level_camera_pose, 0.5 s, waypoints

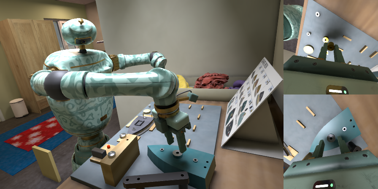R 67 321 438, 14 99 9, 53 0 -85, 44. L 79 340 926, 0 100 1, 97 0 -24, 21. Base. Camera 1226, -4 31 95, 99 13 0
R517580359514599509553500415044 L520585482500600501597500476021 B500500500

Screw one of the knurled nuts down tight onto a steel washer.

L501582456500600500590500544017
